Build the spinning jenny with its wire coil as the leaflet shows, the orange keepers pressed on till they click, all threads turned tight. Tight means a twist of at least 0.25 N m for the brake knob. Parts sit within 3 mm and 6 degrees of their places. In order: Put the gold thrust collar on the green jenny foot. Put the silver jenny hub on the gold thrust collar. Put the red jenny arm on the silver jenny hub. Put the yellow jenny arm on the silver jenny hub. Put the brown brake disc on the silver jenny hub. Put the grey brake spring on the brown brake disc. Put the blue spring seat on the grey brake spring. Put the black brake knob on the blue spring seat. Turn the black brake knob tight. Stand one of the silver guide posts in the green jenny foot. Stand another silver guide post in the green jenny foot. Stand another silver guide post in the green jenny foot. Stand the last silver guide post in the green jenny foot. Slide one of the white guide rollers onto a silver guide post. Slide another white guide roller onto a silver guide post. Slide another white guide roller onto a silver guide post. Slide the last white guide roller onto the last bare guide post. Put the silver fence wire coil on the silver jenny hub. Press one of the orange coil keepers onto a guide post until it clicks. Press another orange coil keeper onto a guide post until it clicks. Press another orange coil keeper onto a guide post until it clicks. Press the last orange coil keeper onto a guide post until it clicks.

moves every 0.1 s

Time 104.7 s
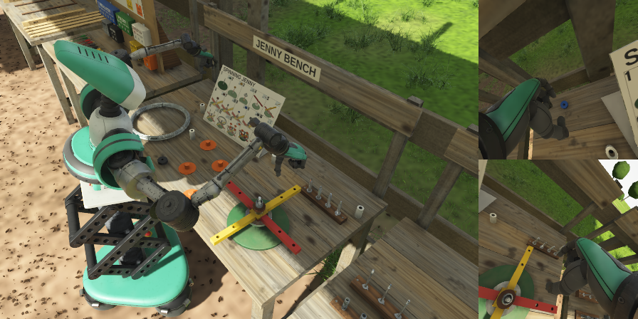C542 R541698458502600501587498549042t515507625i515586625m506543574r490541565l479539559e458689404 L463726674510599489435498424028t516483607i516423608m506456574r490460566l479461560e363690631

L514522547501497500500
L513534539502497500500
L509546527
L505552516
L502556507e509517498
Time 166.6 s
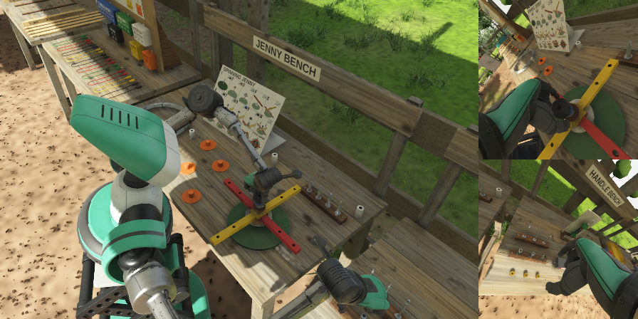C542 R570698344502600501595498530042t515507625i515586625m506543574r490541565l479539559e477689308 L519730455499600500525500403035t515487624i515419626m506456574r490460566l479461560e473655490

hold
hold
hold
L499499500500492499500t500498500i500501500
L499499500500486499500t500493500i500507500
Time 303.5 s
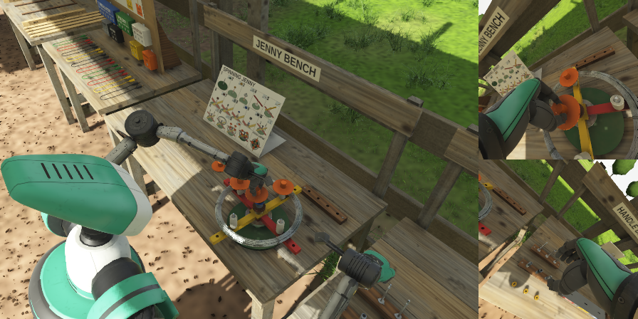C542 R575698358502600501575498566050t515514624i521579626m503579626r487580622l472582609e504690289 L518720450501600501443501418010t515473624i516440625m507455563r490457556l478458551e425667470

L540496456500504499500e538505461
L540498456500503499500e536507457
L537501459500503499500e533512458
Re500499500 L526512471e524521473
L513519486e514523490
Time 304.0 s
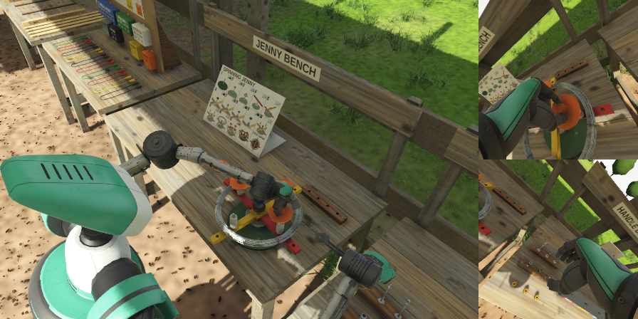C542 R575698358501600501575498566050t515514624i521579626m503579626r487580622l472582609e504690289 L535722431501600501439501421010t516473624i516440625m507455563r490457556l478458551e442673451

L504517498
hold
hold
L499499500
hold
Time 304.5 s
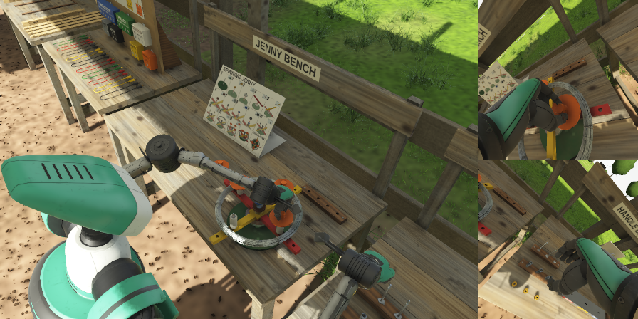C542 R575698358501600501575498566050t515514624i521579626m503579626r487580622l472582609e504690289 L536725431502600501439502421010t516473624i516440625m507455563r490457556l478458551e443676451

L500503501500501501500
L501507503499501502500t501479493
L501509503498500502500e503511501
L501509502498499502500e503514501
L500508501e502514502
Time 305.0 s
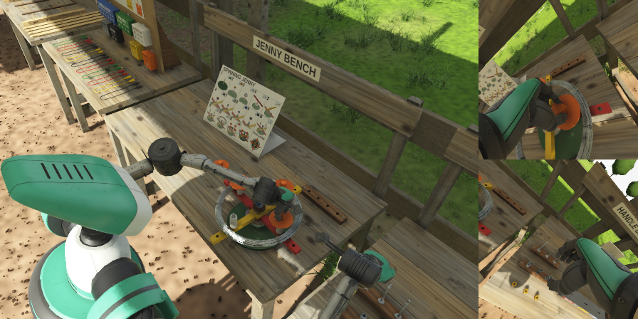C542 R575698358501600501575498566050t515514624i521579626m503579626r487580622l472582609e504689289 L536729432499600499439498421010t515473624i516440625m507455563r490457556l478458551e444680451

L500507500e501511502
L500506500e501509502
L500507500e500509502
L500506500
hold
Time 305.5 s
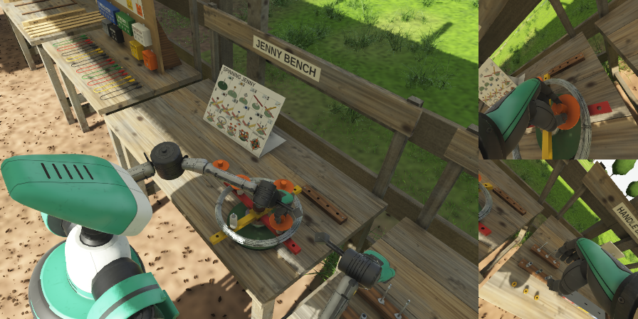C542 R575698358501600501575498566050t515514624i521579626m503579626r487580622l472582609e504689289 L536732432499600499439498421010t515473624i516440625m507455563r490457556l478458551e444685452

hold
hold
hold
L500504500
L500507500499500501500
L500511500
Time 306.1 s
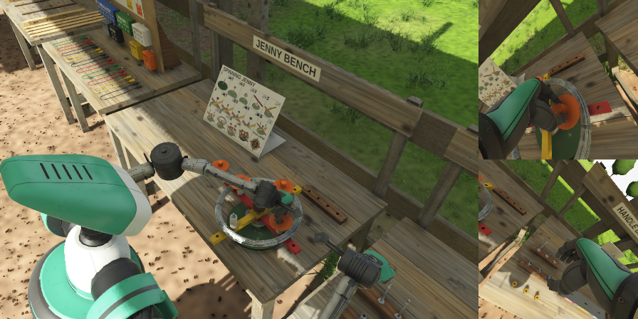C542 R575698358502600501575498566050t515514624i521579626m503579626r487580622l472582609e504689289 L536733432499600498439498421009t515472624i516441625m507455563r490457556l478458551e445685452

L500514500
L500517500
L500519500
L500521501
L500520502
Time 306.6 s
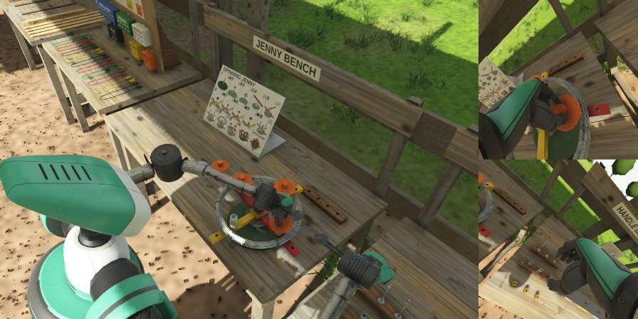C542 R575698358502600502575498566050t515514624i521579626m503579626r487580622l472582609e504689289 L537735431500600498438498421010t516474624i516443624m507455563r490457556l478458551e445687451

hold
hold
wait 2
L498511503
L498505503
L499501503
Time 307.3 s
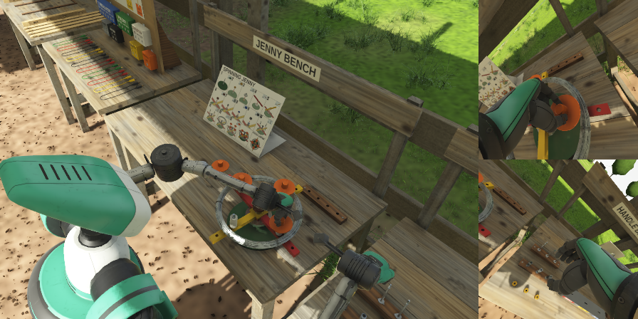C542 R575698358502600501575498566050t515514624i521579626m503579626r487580622l472582609e504690289 L537734431499600498439498421010t516474624i516443624m507455563r490457556l478458551e445687452

L499498502
L500501500
hold
hold
hold
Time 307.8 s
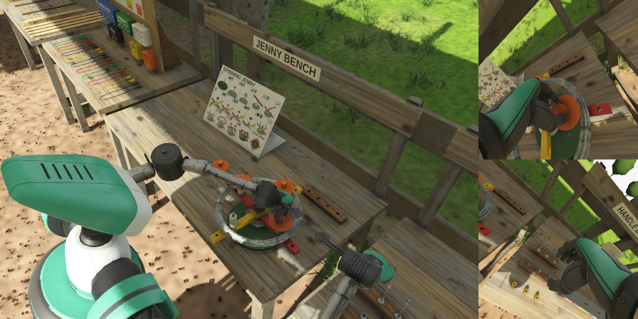C542 R575698358501600501575498566050t515514624i521579626m503579626r487580622l472582609e504690289 L536733432498600498439497421010t515473624i516442625m507455563r490457556l478458551e445686452

Lt502479494i503519492
Lt501489498i502510497
L500501499t500499500i500500501
Lt500501500i500499500
L500501500t500501500i500499500
Lt501502499i500498499
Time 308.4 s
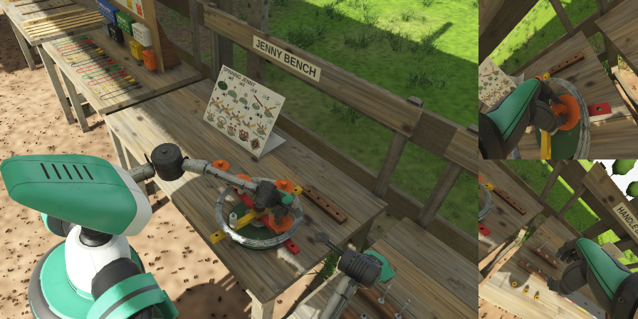C542 R575698358501600501575498566050t515514624i521579626m503579626r487580622l472582609e504690289 L536733432498600498439497421013t514475624i516440625m507455563r490457556l478458551e445686451

L500499500t501502500i500497500
L499491502t500508500i499487500m500501504r500501504l501502502
L497479504t500512500i499480500l500501503
L491476516t500516500i500479500m500501508r500502507l501502506
L482482532t500512500i500486500m500501507l500501504e481488529
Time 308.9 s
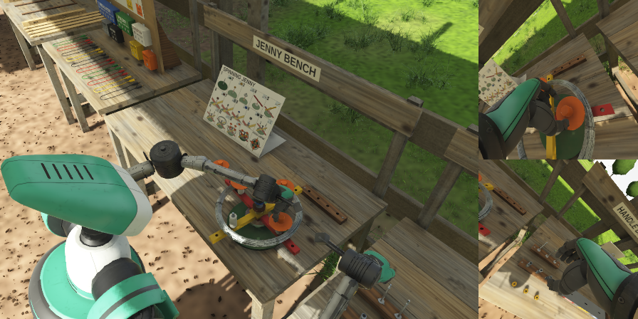C542 R575698358501600501575498566050t515514624i521579626m503579626r487580622l472582609e504689289 L535727434498600498439497421034t515488624i515420625m507456568r490459560l478460554e443683453

L475490546t500506500m499500506r500499503
L472495552500500500500t500501500r500500502l500500502
L472497552501501500500i500499500r500500502
L472497551m500500501
L472497550r500501501l500500501e465498531
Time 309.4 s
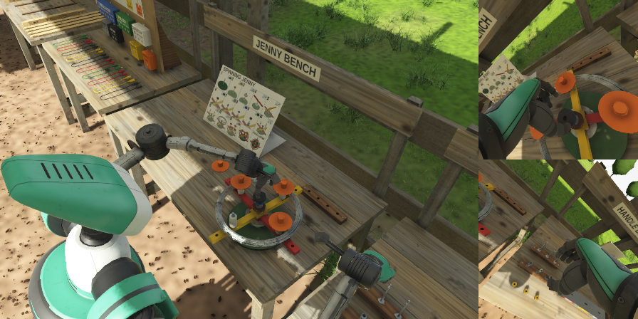C542 R575698359501600501575498566050t515514624i521579626m503579626r487580622l472582609e504690289 L522723459499600499438498422043t515493624i515414625m506457574r490459565l478460558e428682473

L472497551r500501501
L472496551
L472497551500500499500l501500501
L472497551501500499500
L472497551e466502516
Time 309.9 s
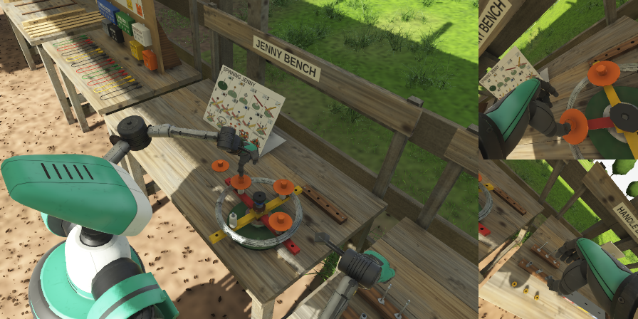C542 R575698358501600501575498566050t515514624i521579626m503579626r487580622l472582609e504690289 L508722485500600500438500422043t515493624i515414625m506457574r490460566l479461559e409684486

L472496550e466500513
L472496550e468501511
L472497551e470503509
L473497551501499500500
L473499551
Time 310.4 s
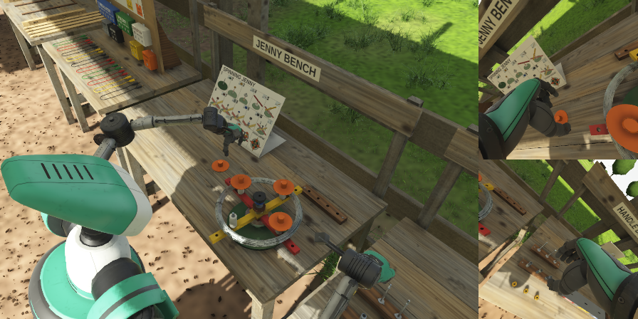C542 R575698358501600501575498566050t515514624i521579626m503579626r487580622l472582609e504690289 L495720508500600500438500422043t515493624i515414625m506457574r490460566l479461560e394684491

L472503550501500499500
L474512547
L477525542
L482539533
L488549521e490514502
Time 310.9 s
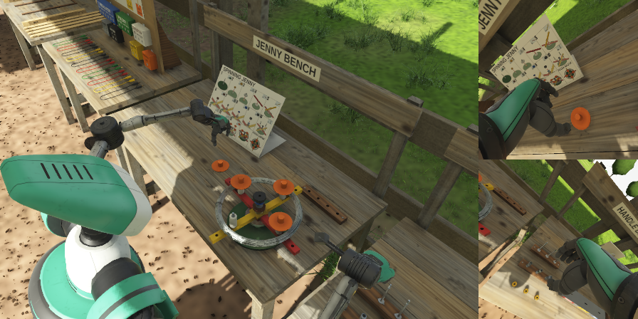C542 R575698358501600501575498566050t515514624i521579626m503579626r487580622l472582609e504690289 L483727532501600501438501422043t515493624i515414625m506457574r490460566l479461560e383690493

L494555510501500500500e494514501
L498556504e499515501
L499551500e500515500
L500541500
L500525500
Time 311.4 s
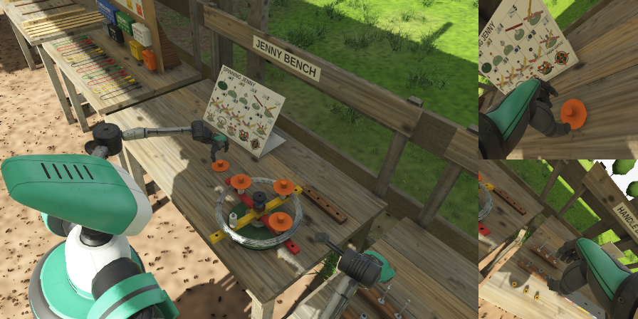C542 R575698359502600501575498566050t515514624i521579626m503579626r487580622l472582609e504689289 L481755536501600502438502422043t515493624i515414625m506457574r490460566l479461560e382697494

L499512499
hold
L500499500
hold
L500501500t500497500i500504500
L500509499t500491500i500509500
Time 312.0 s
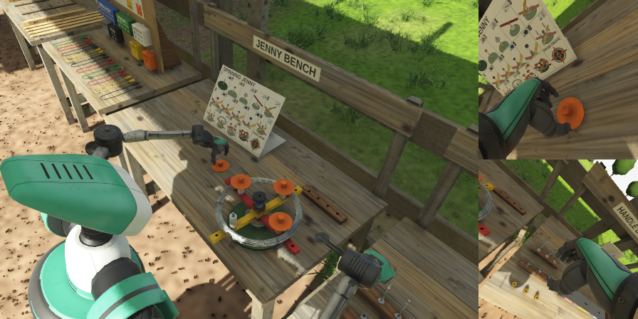C542 R575698358501600501575498566050t515514624i521579626m503579626r487580622l472582609e504689289 L480758536501600502438502422041t515492624i515416625m506457574r490460566l479461560e383699493

L499517499t500488500i500513500
L499519499499499500500t500489500i500512500
L500514500t500491500i500512500
L500507500t500492500i500511500
L500502500t500491500i500512500
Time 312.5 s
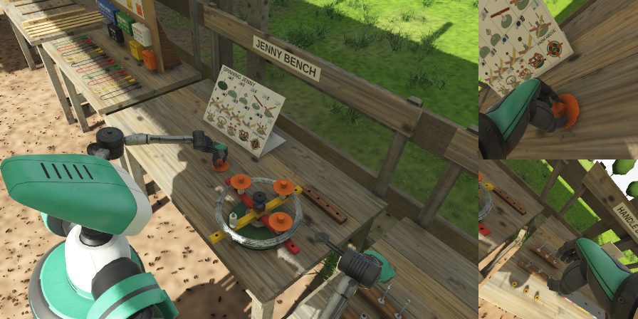C542 R575698358501600501575498566050t515514624i521579626m503579626r487580622l472582609e504689289 L480765536501600501439501421018t515478624i515433625m506457574r490460566l479461560e383701493

Lt500491500i500505500
Lt500490500i500505500
Lt501496499i501507498m500500499r500500499l500500499
Lt501490496i503517494m500500497r500500497l500500497
Lt502483494i504523491
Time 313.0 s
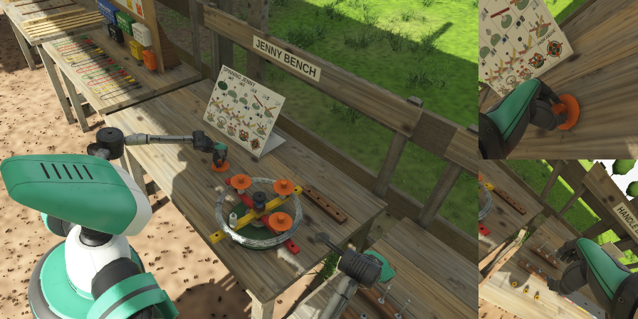C542 R575698358501600501575498566050t515514624i521579626m503579626r487580622l472582609e504689289 L480765536501600501439501421010t515473624i516440625m506457572r490460564l479460558e383701493

Lt502481494i504520492m500500497r500500497l501500497
L500498500t502479493i504520492m500500497r500500497
L500495500m500500497r500500497l501500498
L499484499m500500497r500500497l500500498
L499472496
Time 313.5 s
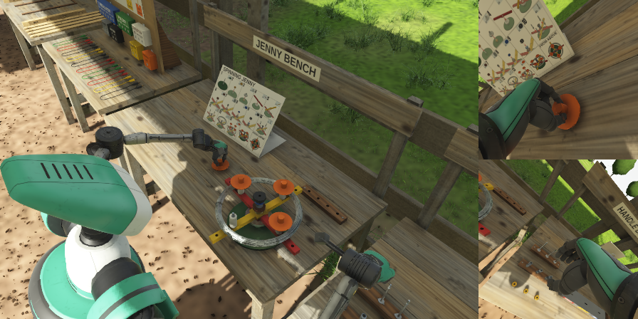C542 R575698358501600501575498566050t515514624i521579626m503579626r487580622l472582609e504689289 L480763535501600501439501421008t515472624i519440625m506456568r490460560l479460555e383701493

L498460489t503480494m500500497r500499497l500500498
L497455480e489483501
L494459467t504480494i500520492m500500497l500499498
L493467457
L492476450m500499498r499499499
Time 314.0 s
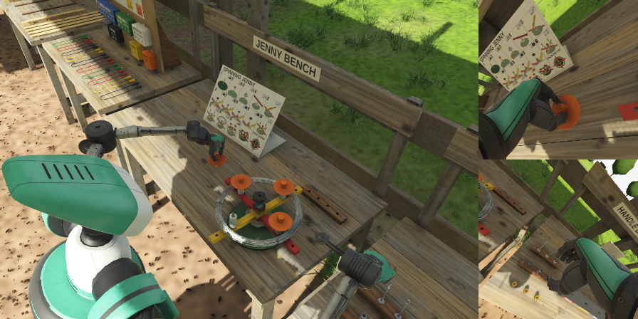C542 R575698358501600501575498566050t515514624i521579626m503579626r487580622l472582609e504690289 L478743521501600502439502421009t517472624i516440625m506456564r491459557l479459552e377694494

L491484447
L490488445m500499499r500499499l500499499
L491489445
L492488445e499493500
L494488445t500479494r499498499e506491500
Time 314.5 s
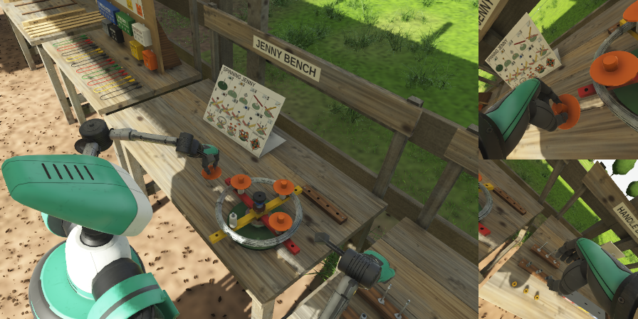C542 R575698358501600501575498566050t515514624i521579626m503579626r487580622l472582609e504690289 L473736494501600502439502421009t517472624i516440625m506455563r490458556l478458551e373692493

L498487444e515490500
L503486444
L508486445
L514486447
L520484450500500500500
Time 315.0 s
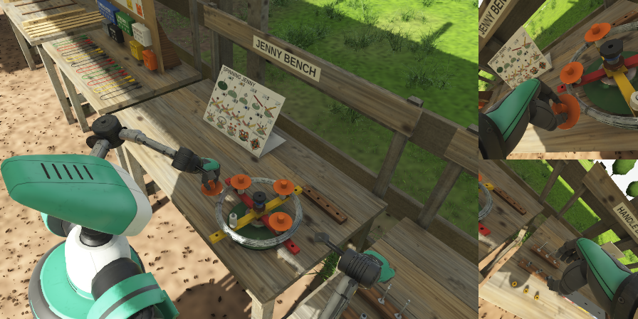C542 R575698358501600501575498566050t515514624i521579626m503579626r487580622l472582609e504690289 L477729466501600502439502421009t516472624i516440625m506455563r490457556l478458551e386688493

L525484452e549485489
L528483454e550483484
L530484455e550485480
L531486456e549488476
L529491459e544492475
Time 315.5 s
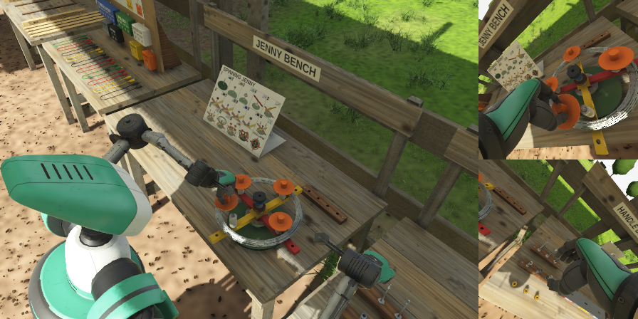C542 R575698358501600501575498566050t515514624i521579626m503579626r487580622l472582609e504690289 L491722444500600502439501421009t516472624i516440625m506455563r490457556l478458551e412680484

L520503472e529497482
L510516486
L502515497
hold
hold
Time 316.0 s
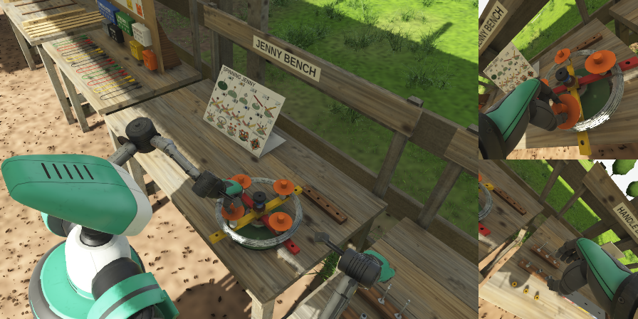C542 R575698359501600501575498566050t515514624i521579626m503579626r487580622l472582609e504690289 L495726438501600501439501421009t516472624i516440625m506455563r490457556l478458551e420681479

L500500500
hold
L500503501499500500500
L501507502498500501500
L501510502498500502500t500479493
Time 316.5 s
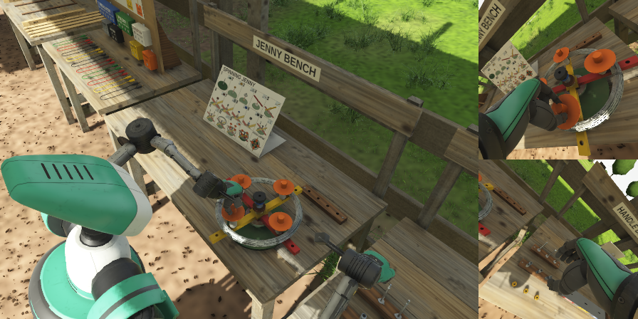C542 R575698358501600501575498566050t515514624i521579626m503579626r487580622l472582609e504690289 L496728438500600500439500421009t516472624i516440625m506455563r490457556l478458551e420682480

L501509501
L500508500
L500509500
L499508500
hold
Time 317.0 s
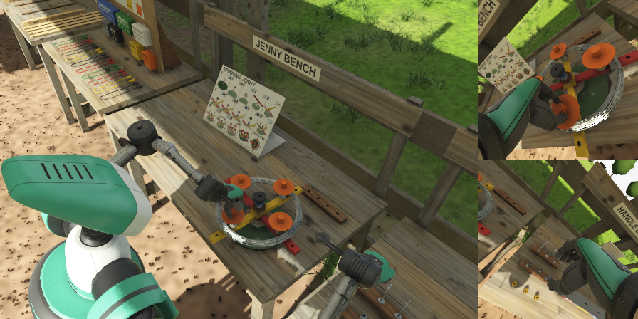C542 R575698358501600501575498566050t515514624i521579626m503579626r487580622l472582609e504690289 L496732439499600499439499421009t515472624i516440625m506455563r490457556l478458551e420684480

hold
hold
L500503500499500499500
L500506500
L500510500
L500513500
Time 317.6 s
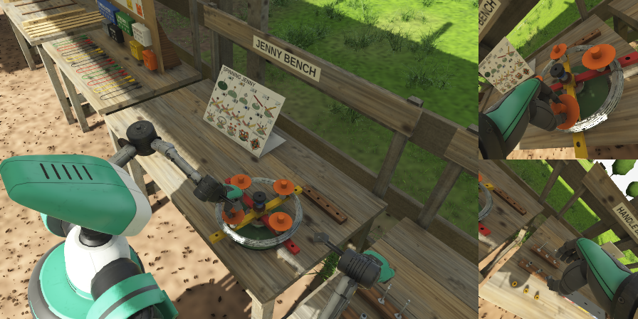C542 R575698358502600501575498566050t515514624i521579626m503579626r487580622l472582609e504690289 L496733439501600499439500421009t515472624i516440625m506455563r490457556l478458551e420685480

L500516500
L500519500
L501519500
L500519500
L500518500
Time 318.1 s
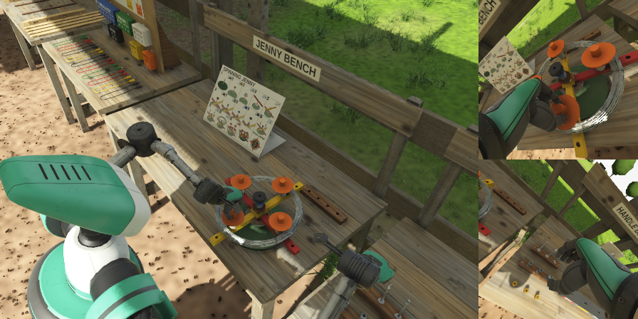C542 R574698358502600502575498566050t515514624i521579626m503579626r487580622l472582609e504690289 L496734438502600499439500421010t514473624i516442624m506455563r490457556l478458551e420686481

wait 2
L500511500
L500505500
L501500500
L500496500e499496500
L499498500e499496500
